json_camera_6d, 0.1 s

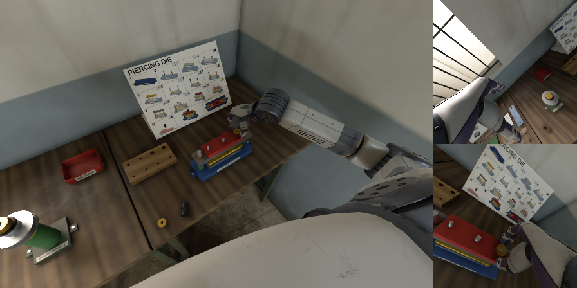R 79 -51 693, -1 59 81, -49 -71 51, 31, tips 15 23 125, 24 69 126, 7 70 126, -9 41 58, -22 41 52. L -595 82 105, 0 60 80, 41 73 -55, 96, tips 15 12 123, 21 -106 124, 4 -106 125, -13 -107 122, -28 -104 102. Base. Head -24 53. Camera 1513, 0 -60 -80
{"right": {"position": [0.079, -0.051, 0.693], "rotation": [-0.871, 0.392, -0.296, -0.491, -0.709, 0.506], "gripper": 0.031, "thumb": [0.015, 0.023, 0.125], "index": [0.024, 0.069, 0.126], "middle": [0.007, 0.070, 0.126], "ring": [-0.009, 0.041, 0.058], "little": [-0.022, 0.041, 0.052]}, "left": {"position": [-0.595, 0.082, 0.105], "rotation": [0.913, -0.326, 0.244, 0.407, 0.732, -0.546], "gripper": 0.096, "thumb": [0.015, 0.012, 0.123], "index": [0.021, -0.106, 0.124], "middle": [0.004, -0.106, 0.125], "ring": [-0.013, -0.107, 0.122], "little": [-0.028, -0.104, 0.102]}, "base": [0.000, 0.000, 0.000], "head": [-0.420, 0.929]}

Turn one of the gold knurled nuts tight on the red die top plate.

{"right": {"position": [0.078, -0.051, 0.693], "rotation": [-0.599, 0.644, -0.476, -0.800, -0.495, 0.339], "gripper": 0.032, "thumb": [0.015, 0.023, 0.125], "index": [0.024, 0.070, 0.125], "middle": [0.007, 0.070, 0.125], "ring": [-0.010, 0.040, 0.062], "little": [-0.022, 0.041, 0.056]}, "left": {"position": [-0.595, 0.082, 0.105], "rotation": [0.913, -0.326, 0.244, 0.407, 0.731, -0.547], "gripper": 0.096, "thumb": [0.015, 0.012, 0.123], "index": [0.021, -0.106, 0.124], "middle": [0.004, -0.106, 0.125], "ring": [-0.013, -0.107, 0.122], "little": [-0.028, -0.104, 0.102]}, "base": [0.000, 0.000, 0.000], "head": [-0.420, 0.930]}
